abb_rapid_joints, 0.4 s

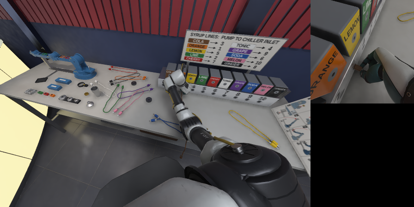R joints 34 20 71 -16 -94 127, 546 -500 45, 53 -10 -84, -57 -78 -26, 0, tips 8 43 122, 15 64 125, 7 45 63, -11 43 56, -22 42 51. Torso joints 353. Base. Head -25 48. Camera 75 -37 600, 58 -28 -76, -42 -91 1
MoveAbsJ [34.4,19.8,71.4,-15.6,-94.4,127.4], vmax, fine, tool0;
g_MoveTo 0.0;
Set_thumb [7.8,43.2,122.0];
Set_index [15.0,64.4,125.1];
Set_middle [6.6,44.7,62.5];
Set_ring [-10.5,43.0,55.7];
Set_little [-22.1,42.2,51.2];
Set_torso [352.7];
Set_base [0.0,0.0,0.0];
Set_head [-25.0,48.0];

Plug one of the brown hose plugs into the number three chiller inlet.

MoveAbsJ [26.6,22.9,81.7,-10.8,-90.5,123.1], vmax, fine, tool0;
g_MoveTo 1.7;
Set_thumb [15.1,32.1,123.9];
Set_index [15.5,62.1,124.6];
Set_middle [6.6,43.4,69.8];
Set_ring [-10.0,40.8,63.5];
Set_little [-20.5,38.9,56.9];
Set_base [0.2,0.0,0.0];
